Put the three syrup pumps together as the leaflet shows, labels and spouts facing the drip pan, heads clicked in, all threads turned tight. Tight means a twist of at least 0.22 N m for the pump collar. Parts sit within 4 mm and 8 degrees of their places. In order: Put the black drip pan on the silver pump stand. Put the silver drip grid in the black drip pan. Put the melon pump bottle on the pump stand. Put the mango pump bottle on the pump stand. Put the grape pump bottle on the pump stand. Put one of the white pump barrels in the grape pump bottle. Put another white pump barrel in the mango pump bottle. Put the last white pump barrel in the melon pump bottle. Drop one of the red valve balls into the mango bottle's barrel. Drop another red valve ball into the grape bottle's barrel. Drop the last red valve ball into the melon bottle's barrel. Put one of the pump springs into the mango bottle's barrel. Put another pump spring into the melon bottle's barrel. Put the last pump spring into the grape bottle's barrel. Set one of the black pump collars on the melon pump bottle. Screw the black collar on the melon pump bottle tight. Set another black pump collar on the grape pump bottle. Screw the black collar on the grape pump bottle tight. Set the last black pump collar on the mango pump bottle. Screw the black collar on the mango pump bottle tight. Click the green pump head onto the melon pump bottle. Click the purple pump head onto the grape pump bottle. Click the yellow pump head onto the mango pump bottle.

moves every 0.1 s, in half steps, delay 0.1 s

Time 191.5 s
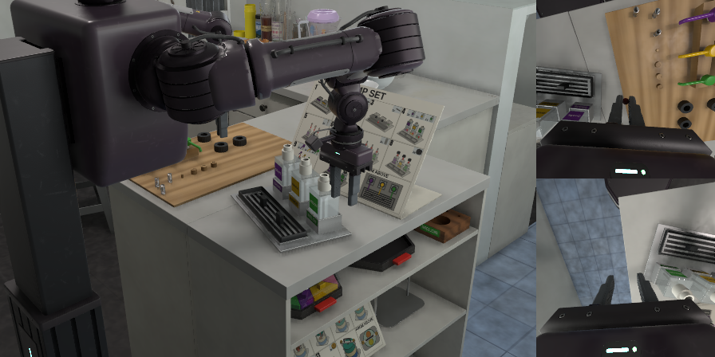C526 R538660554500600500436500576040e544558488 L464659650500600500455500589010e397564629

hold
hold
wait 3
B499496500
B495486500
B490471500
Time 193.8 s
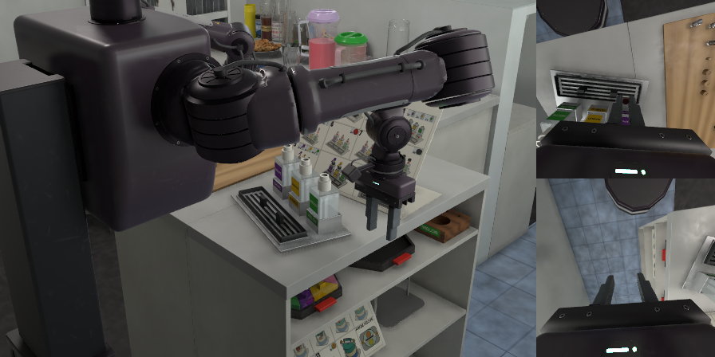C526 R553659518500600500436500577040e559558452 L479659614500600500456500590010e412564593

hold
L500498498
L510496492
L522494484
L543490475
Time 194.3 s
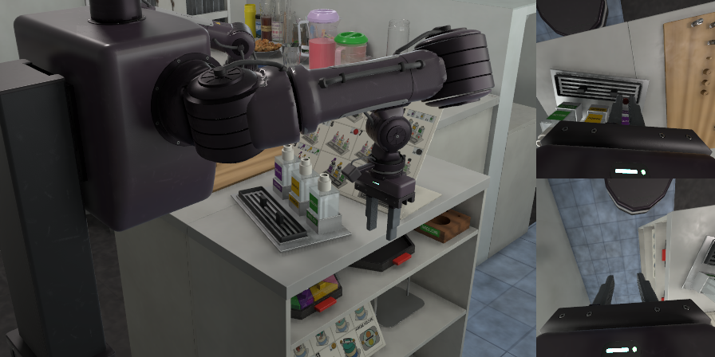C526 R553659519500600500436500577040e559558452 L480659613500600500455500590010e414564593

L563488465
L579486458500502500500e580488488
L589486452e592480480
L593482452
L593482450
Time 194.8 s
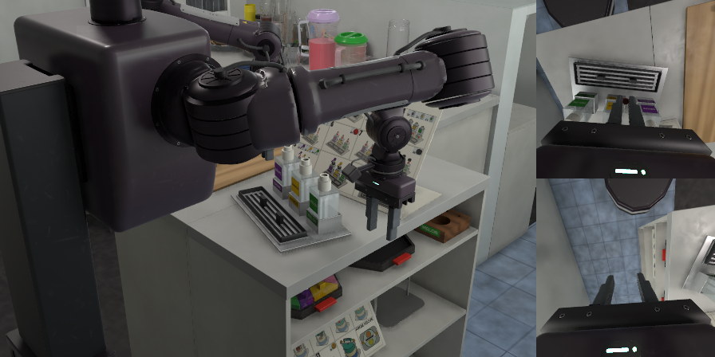C526 R553660519500600500436500577040e559558452 L501656603500600500456500590010e434561589

L593484450500502500500
L589486452
L581486456e585498450
L569486463e575488448
L549488475e555490457
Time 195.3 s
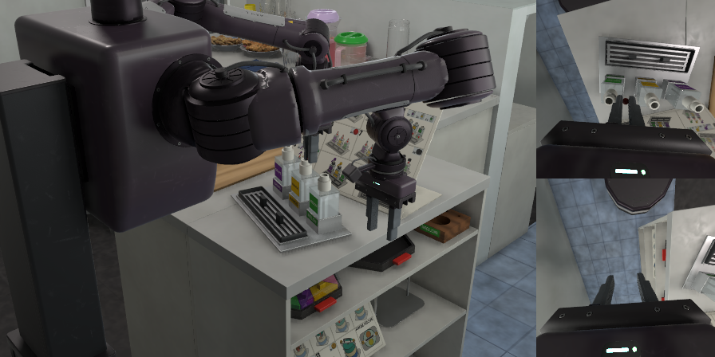C526 R553660519500600500436500577040e559558452 L525652591499600500457500590010e456560577

L526492485e537504471
L508496492e518510486
L500500498e512506490
hold
hold
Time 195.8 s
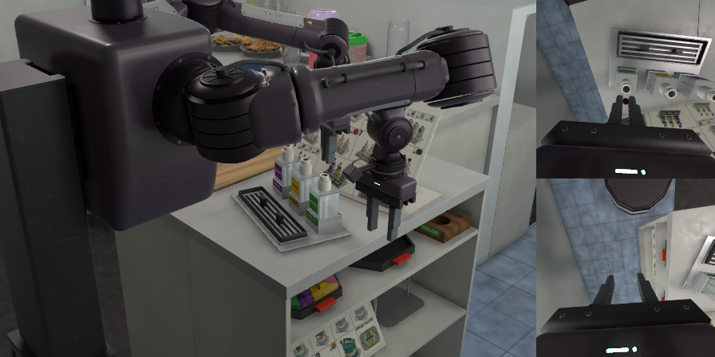C526 R553660518500600500436500577040e559558452 L531651588500600500457500590010e460560574

hold
L496498498
hold
L492502498
L490508496
L488516494
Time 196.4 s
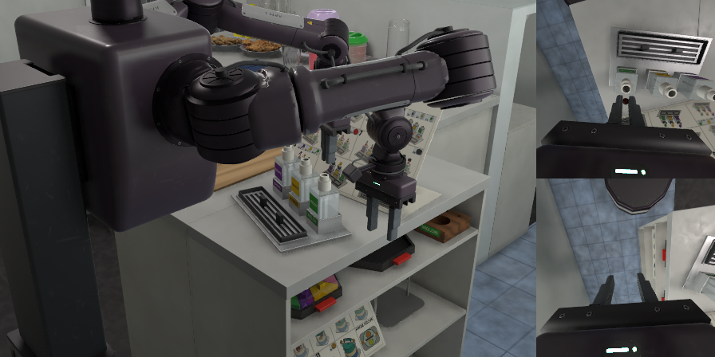C526 R553660518500600500436500577040e559558452 L531652588500600500457500590010e460560575

L486520494
L490518496
L494516498
L496514498
L496514498
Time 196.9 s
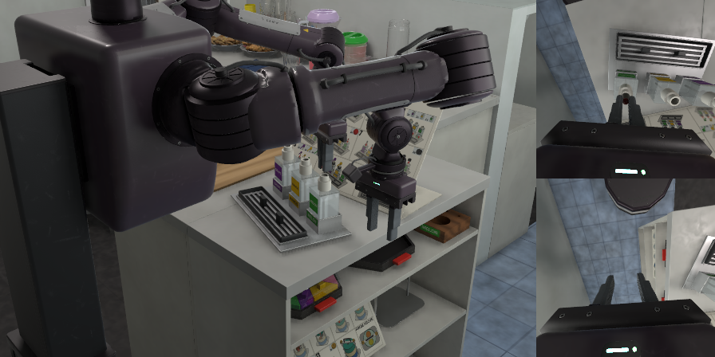C526 R553660519500600500436500577040e559558452 L529657587500600500457500590010e459563576

L496510498
hold
L496500500
hold
hold
L498498498
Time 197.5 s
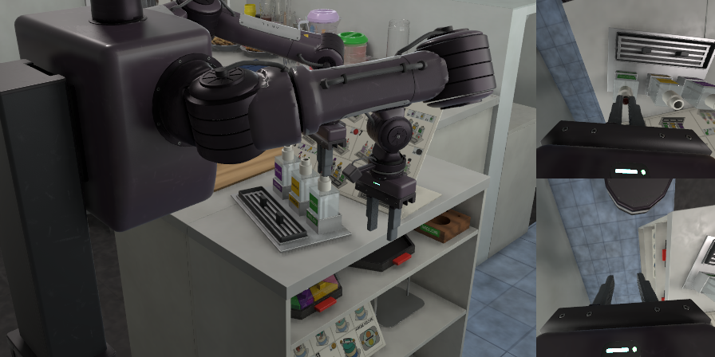C526 R553660518500600500436500577040e559558452 L529659587500600500457500590010e459564576

L498498498500500500514
hold
hold
hold
hold
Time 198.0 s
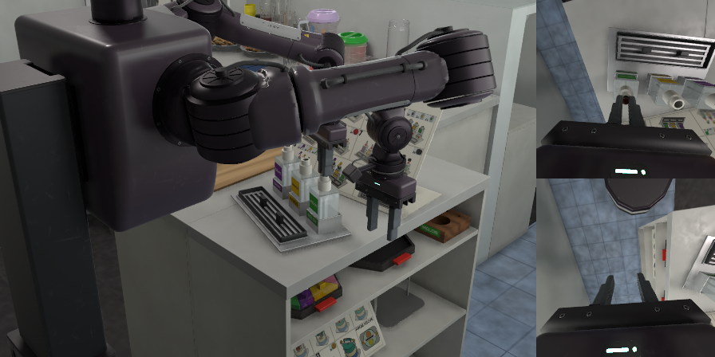C526 R553660518500600500436500577040e559558452 L529659587500600500457500590024e459564575

hold
hold
L496490498
L494480500
L488470504
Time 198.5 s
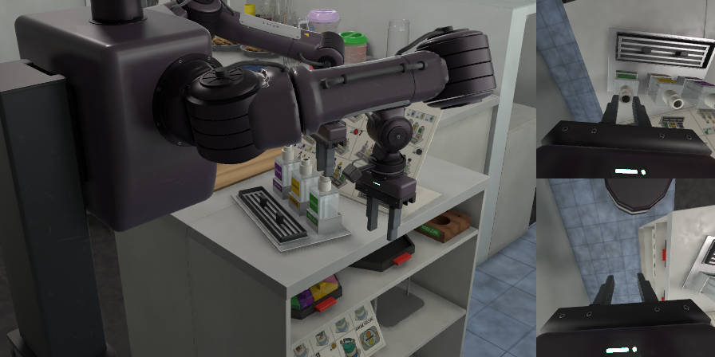C526 R553660519500600500436500577040e559558452 L529657587500600500457500590024e459563576

L478464508
L456472517
L433484529
L413502540e429490541
L401514548e423494538
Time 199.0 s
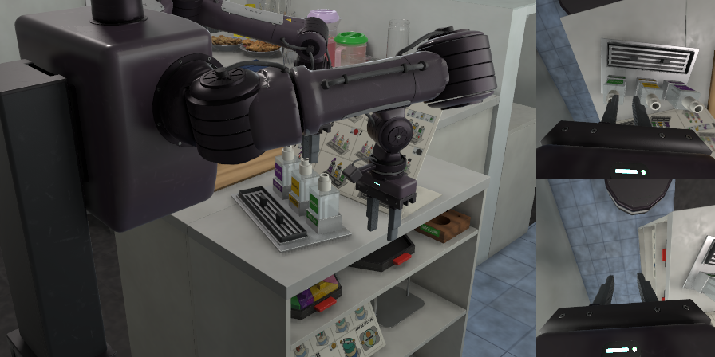C526 R553660518500600500436500577040e559558452 L516652594500600500457500590024e445558584

L395522550500498500500
L395522550
L395522550
L395520550
L397520548e426506510
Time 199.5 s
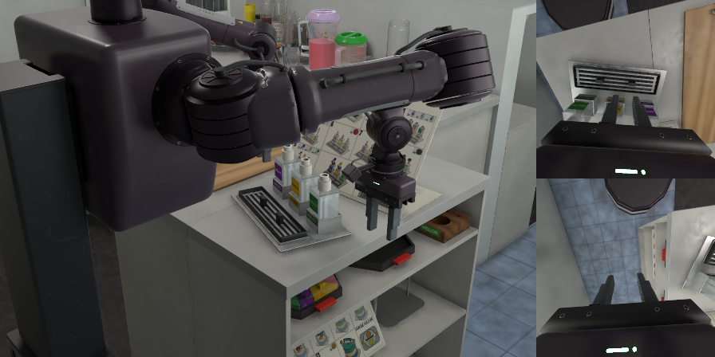C526 R553659519500600500436500577040e559558452 L487658608500600500456500590024e420560592

L395522550500498500500e428502505
L397522550
L397522548
L397520548
L395520548
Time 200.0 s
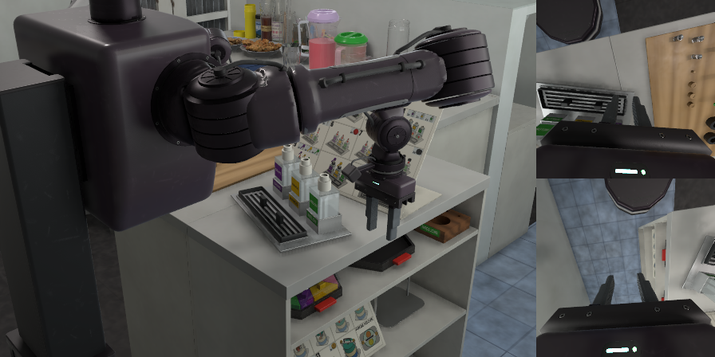C526 R553659519500600500436500577040e559558452 L459665622501600500456500590024e399562592

L397520548500498502500
L397520548
Re500502504 L399522548e458526489
L399520548502498500500
L407518542
